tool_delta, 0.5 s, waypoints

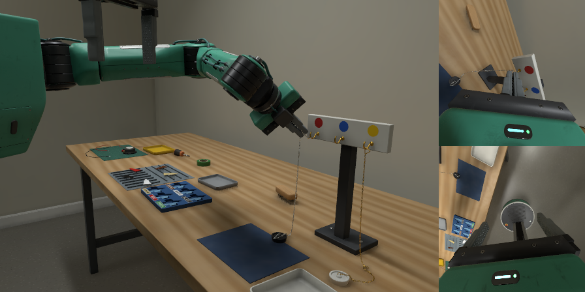R -139 -28 509, 0 100 0, -39 0 -92, 110. L 191 129 771, 68 58 44, 70 -70 -17, 2. Camera 400, 0 21 98, 100 0 0

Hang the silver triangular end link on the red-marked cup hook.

R500500500500500500500 L494491500500501501536
